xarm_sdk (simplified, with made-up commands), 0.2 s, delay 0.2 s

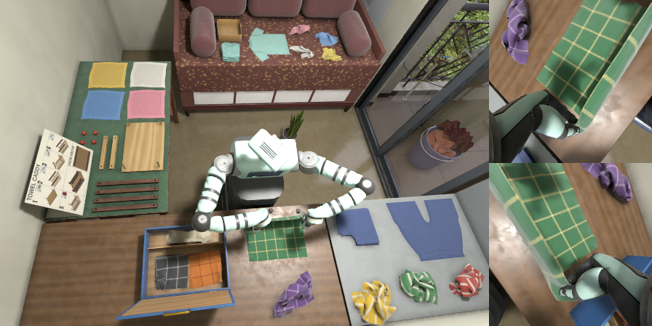R 352 -80 116, -58 -26 -77, 79 7 -61, 0, tips 12 33 105, 17 39 105, 3 40 106. L 347 219 111, -65 14 -75, -75 7 66, 0, tips 9 -33 105, 16 -40 105, 3 -40 106. Base. Camera 714 -291 1580, -44 13 -89, 10 99 9
right.set_servo_cartesian([352.3, -80.4, 115.6, -141.7, 9.2, 102.5])
right.set_gripper_position(0)
right.move_thumb(12.4, 33.1, 105.2)
right.move_index(17.3, 39.5, 104.5)
right.move_middle(3.1, 39.6, 105.7)
left.set_servo_cartesian([347.3, 219.1, 110.5, 138.4, 3.5, -98.3])
left.set_gripper_position(0)
left.move_thumb(8.8, -33.5, 104.5)
left.move_index(15.7, -40.3, 104.7)
left.move_middle(3.0, -40.0, 106.4)
base.move(0.0, 0.0, 0.0)

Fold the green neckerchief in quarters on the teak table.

right.set_servo_cartesian([386.4, -82.3, 117.1, -145.2, 10.3, 101.8])
right.move_thumb(14.8, 53.2, 96.8)
right.move_index(16.3, 28.9, 99.4)
right.move_middle(4.2, 33.0, 102.3)
left.set_servo_cartesian([385.5, 218.1, 111.5, 143.6, 4.5, -97.9])
left.move_thumb(14.1, -51.4, 97.6)
left.move_index(16.0, -29.7, 99.6)
left.move_middle(4.1, -32.6, 102.1)
base.move(0.0, 0.1, 0.0)
